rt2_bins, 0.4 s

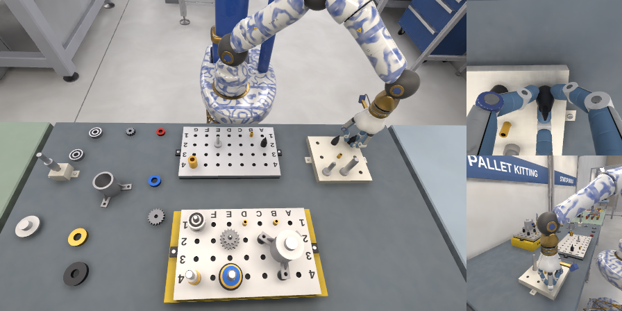R 369 425 901, -1 -1 -100, 51 86 -1, 16, tips 0 -15 146, 15 8 146, -13 7 146. Base. Camera 820 -50 1525, -53 6 -85, 3 100 5

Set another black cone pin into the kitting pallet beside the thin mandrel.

0 128 122 162 128 128 128 253 128 128 128 128 128 128 128 128 128 128 128 128
